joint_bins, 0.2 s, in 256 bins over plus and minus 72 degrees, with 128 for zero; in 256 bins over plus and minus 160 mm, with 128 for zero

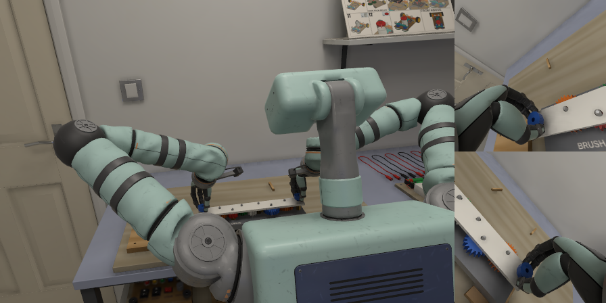R joints 130 60 -95 131 -134 88 -104, 469 -67 924, -1 1 -100, 100 5 -1, 19, tips 12 23 104, 20 55 105, 5 54 105. L joints 144 80 -118 137 101 -91 138, 472 219 926, 0 0 -100, -90 -43 0, 17, tips 14 -25 104, 20 -54 105, 5 -55 105. Torso joints 125. Base. Camera -299 228 1382, 93 -11 -36, -14 -99 -6

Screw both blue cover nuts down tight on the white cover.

134 113 125 118 131 155 152 11 128 128 128 128 128 128 128 127 128 118 145 137 130 115 154 70 7 128 128 128 128 128 128 128 128 128 128 128 128 128
